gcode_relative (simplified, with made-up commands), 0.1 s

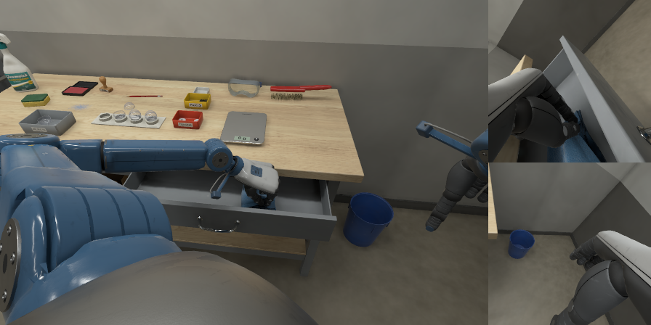R 699 83 1038, 0 0 -100, 100 0 0, 136, tips 21 -16 175, 30 148 177, 6 149 178, -18 150 173, -40 147 146. L 535 501 774, 22 7 -97, -71 70 -11, 0, tips 22 -56 177, 24 -74 179, 9 -64 89, -15 -61 79, -31 -59 72. Camera 108 70 1498, 46 59 -67, 79 -62 0

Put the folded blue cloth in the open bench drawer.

T2 G91 G1 X1.2 Y-0.1 Z-1.0 A0.2 B-1.0 C-0.1 S0.3
